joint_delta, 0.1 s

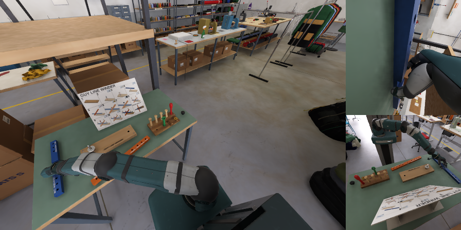R joints -55 79 46 -8 -68, 565 684 14, 81 18 -56, -23 97 0, 32, tips 15 14 124, 15 79 126, 6 43 74. Torso joints 651. Base. Head -25 47. Camera 12 139 753, 62 -30 -73, -43 -90 0

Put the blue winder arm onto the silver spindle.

R501508488503500499t500500500i500500500m500500500 E501500
